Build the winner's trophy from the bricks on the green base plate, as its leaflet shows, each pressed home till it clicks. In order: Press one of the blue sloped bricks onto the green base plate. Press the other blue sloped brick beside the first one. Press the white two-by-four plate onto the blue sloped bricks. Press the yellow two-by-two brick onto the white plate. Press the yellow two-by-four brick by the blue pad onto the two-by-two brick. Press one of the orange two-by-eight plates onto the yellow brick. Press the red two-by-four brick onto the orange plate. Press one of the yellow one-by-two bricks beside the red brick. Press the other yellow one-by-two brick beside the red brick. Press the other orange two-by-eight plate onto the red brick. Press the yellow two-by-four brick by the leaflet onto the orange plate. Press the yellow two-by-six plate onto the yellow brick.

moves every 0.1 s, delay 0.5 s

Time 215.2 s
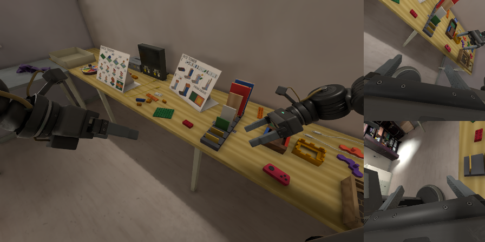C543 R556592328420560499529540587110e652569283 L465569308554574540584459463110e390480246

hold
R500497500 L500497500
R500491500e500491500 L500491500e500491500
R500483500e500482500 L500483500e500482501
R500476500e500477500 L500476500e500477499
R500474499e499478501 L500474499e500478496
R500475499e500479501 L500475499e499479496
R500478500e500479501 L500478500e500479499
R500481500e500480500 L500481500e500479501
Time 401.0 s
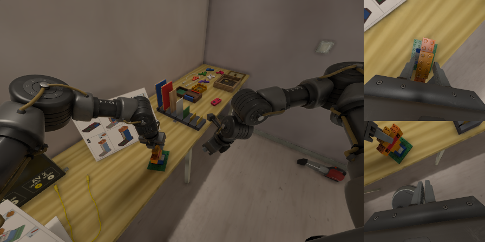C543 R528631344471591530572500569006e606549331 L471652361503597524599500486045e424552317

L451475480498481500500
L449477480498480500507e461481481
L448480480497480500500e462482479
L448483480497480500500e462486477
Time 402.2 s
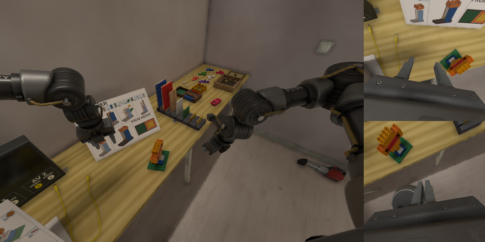C543 R528631344471591530572500569006e606549331 L421622343492598516588500548052e386530297

L449508475500481500500
L449509474500481501500
L450510471500480501500
L452511469500481501500
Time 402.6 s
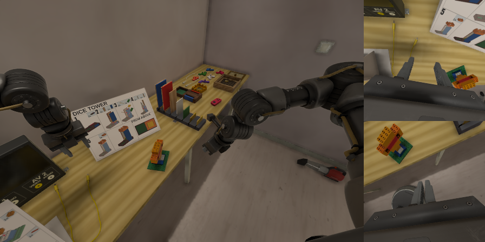C543 R528631344471591530572500569006e606549331 L398621334488599512571500571052e371531285

L454512466500481501500
L457512465500481501500e483511465
L458513462500480501500
L460514461500480502500
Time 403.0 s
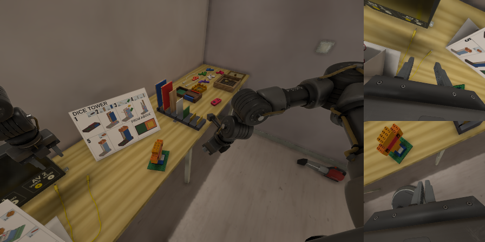C543 R528631344471591530572500569006e606549331 L376625323486599508548500588052e359535271

L462516458500480503500
L463516457500481503500
L464517456500481503500
L466518456499481503500
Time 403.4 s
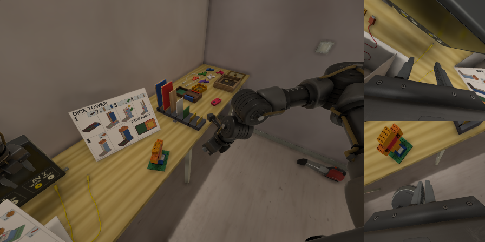C543 R528631344471591530572500569006e606549331 L357630309483598504521500598052e350540255

L468519456499481504500
L469520454499480504500
L470521454499480504500
L470521455498481504500
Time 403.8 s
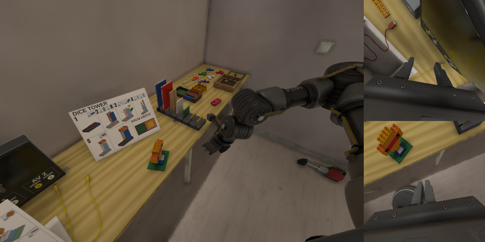C543 R528631344471591530572500569006e606549331 L341637291480598499493500600052e345548239

L470522454497481504500
L472523454497481504500
L473525454497481505500
L474525456497482505500
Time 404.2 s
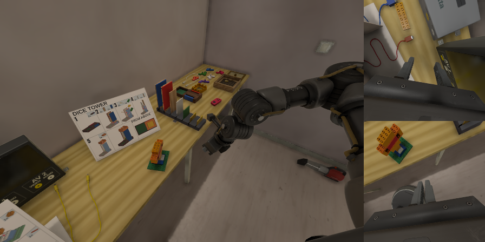C543 R528631344471591530572500569006e606549331 L327645272477597491465500594052e343556225

L478524462497485504500
L483524470498488503500
L490521483499493502500
L497517493e500504509
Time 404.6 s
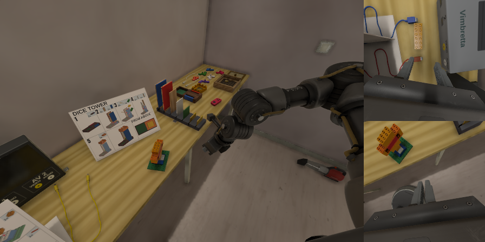C543 R528631344471591530572500569006e606549331 L315655253475595481440501580052e343561215

L500509500500500500500e500503505
Le501502500
hold
L501500499
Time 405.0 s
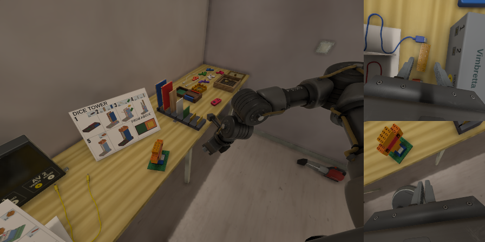C542 R528631344471591530572500569006e606549331 L306665238476593472425500566052e343563215

hold
hold
hold
L500505499500502500500
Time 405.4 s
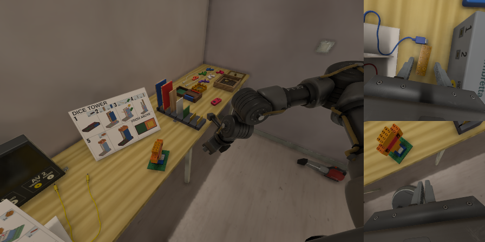C543 R528631344471591530572500569006e606548331 L306668237476593471424500565052e343563217

L499510498500503500500
L498515498500503500500
L497517498
L498515498e501505508
L499511498e501506503
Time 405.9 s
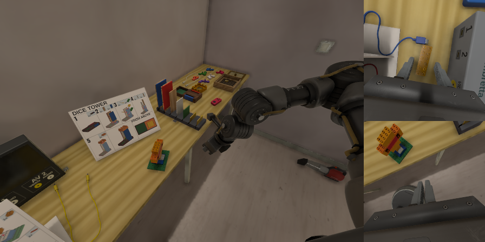C543 R528631344471591530572500569006e606548331 L306668237475593472424500565052e343563217

L500506499
L500503499
hold
hold
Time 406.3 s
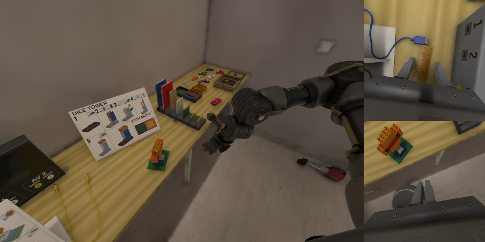C543 R528631344471591530572500569006e606548331 L305675236475593472426500568052e343564220

L500500500500500500460
L500500500500500500460
L500500500500500500460
hold
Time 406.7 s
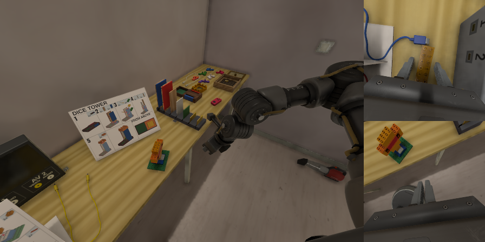C542 R528631344471591530572500569006e606548331 L305677236474593472426500568052e343566221

L500500500500500500460
L500500500500500500464
hold
hold
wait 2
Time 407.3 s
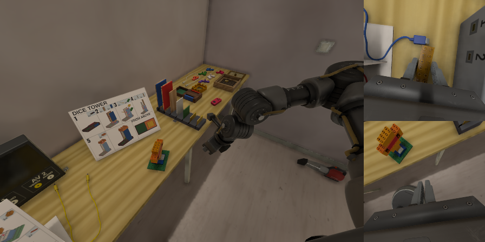C543 R528631344471591530572500569006e606548331 L305677236475593472426500568031e343566221

L501489500
L501478501
L506469510501504499500
L512465521502509498500
L518465532503514497500
L521466539504517497500
L524468543504518496500
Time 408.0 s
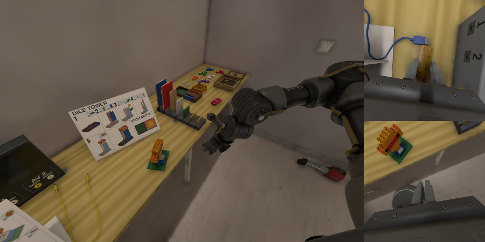C543 R528631344471591530572500569006e606548331 L305675236474593472427500568030e343565220

L525469544504518496500
L527471545504519496500
L528472544504519495500
L529473544504519495500
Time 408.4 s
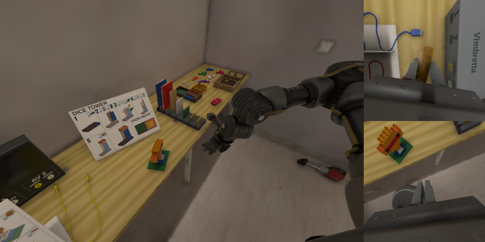C542 R528631344471591530572500569006e606548331 L309662244474594478435499576030e343563212

L530474543503519495500
L531476543503519496500
Re499500500 L532477543503518496500e500487526
L535478543503518496500e501486529
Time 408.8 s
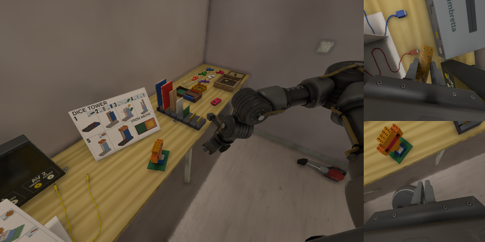C543 R528631344471591530572500569006e606548331 L321648264475597493460497592030e343561213

L536480542502518496500e502483530
L539484539502519496500e504481531
L541484539502519497500e505479531
L543487536502518498500
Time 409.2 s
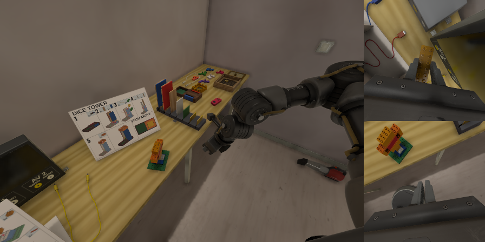C543 R528631344471591530572500569006e606548331 L334637282481598504487494599030e343558221

L546489535502519498500
L548492533503519498500
L549495531503519498500
L550496529503519499500e513489534
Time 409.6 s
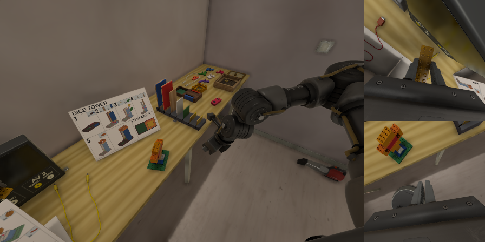C543 R528631344471591530572500569006e606548331 L349629300488599511514491599030e344551234

L551497526502518499500
L553498525502518499500
L553501524503519500500
L552502524504519500500
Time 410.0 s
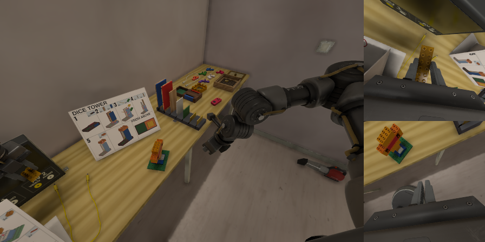C543 R528631344471591530572500569006e606548331 L369625314494598517540487591030e347545248

L552503522503518500500e523496536
L552503523504518500500e525496535
L552504523504519500500e525504534
L553505524504519500500
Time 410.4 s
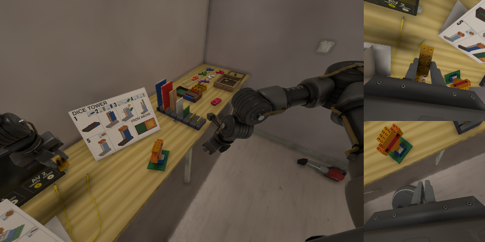C543 R528631344471591530572500569006e606548331 L391624326500598520563484576030e353541264

L553507524505519500500
L552508524506518500500
L552508525506518500500
L552509525506518500500
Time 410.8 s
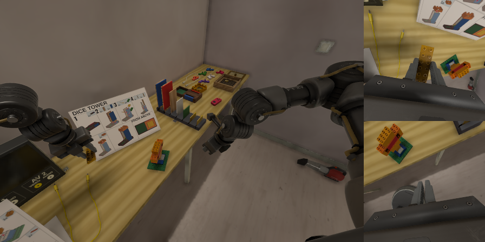C543 R528631344471591530572500569006e606548331 L413625335505597525581481556030e363540279

L552510525506519499500e533509525
L551511526507518499500e532510522
L549513525507518499500e532512520
L543515522506516499500
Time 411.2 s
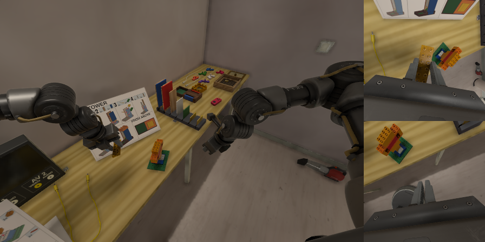C543 R528631344471591530572500569006e606548331 L435628345512595529593479530030e376544293

L534516518505512498500
L519517511503507499500
L506516504
L499509500
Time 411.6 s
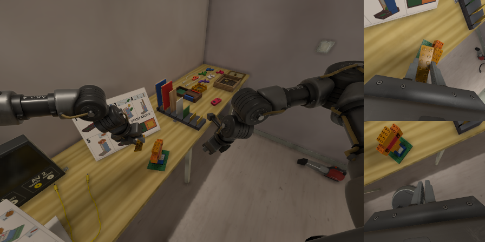C543 R528631344471591530572500569006e606548331 L457633356521592533597477502030e390548304

hold
hold
hold
hold
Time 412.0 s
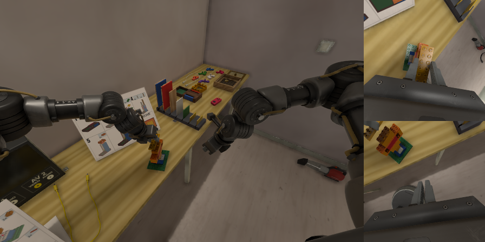C543 R528631344471591530572500569006e606548331 L469640363527590534596476486030e400554310

hold
hold
L500500500
hold
hold
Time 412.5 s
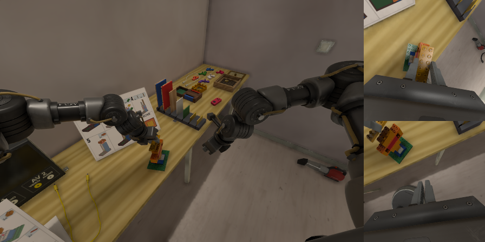C543 R528631344471591530572500569006e606548331 L469641363527590534596476486030e400556310

L501504499
L502507498
L502508498
L501506499
L502506500500500499500
L502506500
L501504501
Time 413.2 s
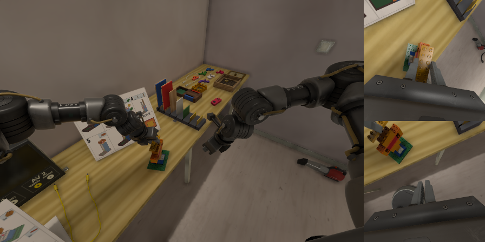C543 R528631344471591530572500569006e606548331 L469643362527590534596476486030e401556310

hold
L501502499
L501502497
L502502498
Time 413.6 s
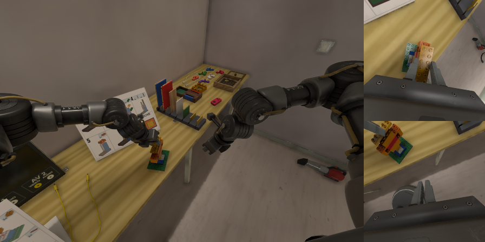C543 R528631344471591530572500569006e606548331 L470645362528590534596475486030e401559311

L502502501500500501500
L502502501501500505500
L501503500501500509500
L502503500501500513500
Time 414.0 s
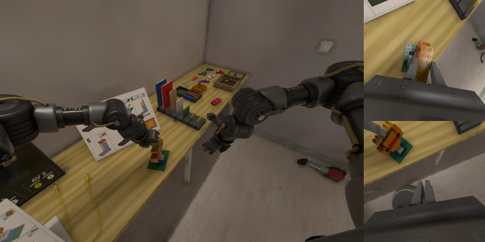C542 R528631344471591530572500569006e606548331 L470646362528590534596475486030e401559311

L502504500502500515500
L501505500502500512500
L500507500501500508500
L499511500499500504500
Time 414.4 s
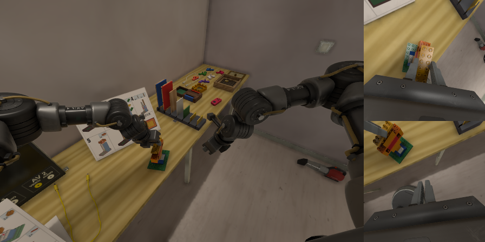C542 R528630344471591530572500569006e606548332 L471646362524591535597480486030e403559312

L498515499498500502500
L498517499497500501500
L498518499
L498519499
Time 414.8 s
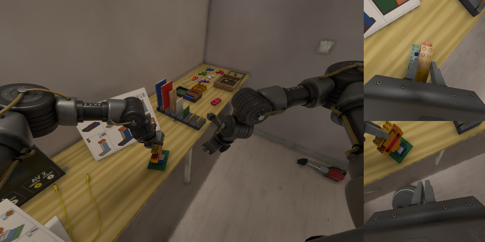C542 R528631344471591530572500569006e606548332 L471646362508592537599498486030e414555315

hold
hold
L499511499498500500500
L500504500499500500515
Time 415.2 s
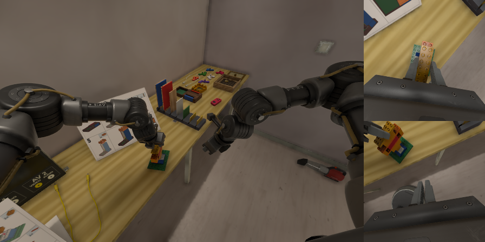C542 R528630344471591530572500569006e606549332 L471647363505593538599500486030e417556317

L501502500
L501502500500500500500
hold
hold
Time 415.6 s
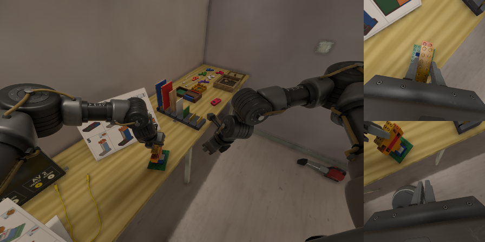C542 R528630345471591530572500569006e606549332 L470647363505593538599500486030e416556317

hold
hold
hold
R500500500500500500540 L500490500
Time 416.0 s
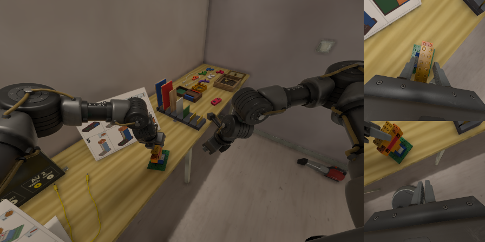C543 R528630344471591530572500569006e606548331 L471647362505593537599500486045e417556315

R500500500500500500540 L500480499
R500500499500500500540 L495470494501500499500e490477496
R500500499500500500537 L489467488e484471493
L478472478501500500500e473475489
L469482469501500500500
L464490465501500500500
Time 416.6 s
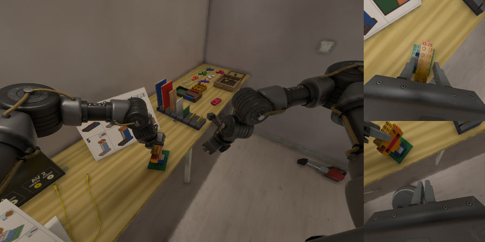C543 R528630344471591530572500569006e606548331 L471646362505593537599500486045e416555315

L463495464501500500507
L463498463501500500500
L464499464501500500500
L467500467
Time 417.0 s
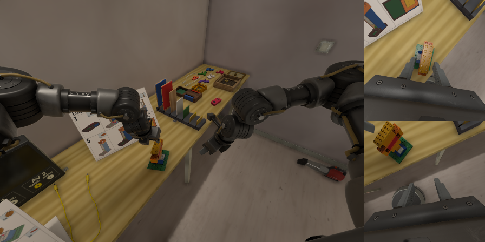C543 R528631344471591530572501569052e606548331 L466634357506592539599500486045e409545313

L472501472500500500500e473499481
L480501479500500500500e480498485
L487500487
L494500493500500500500
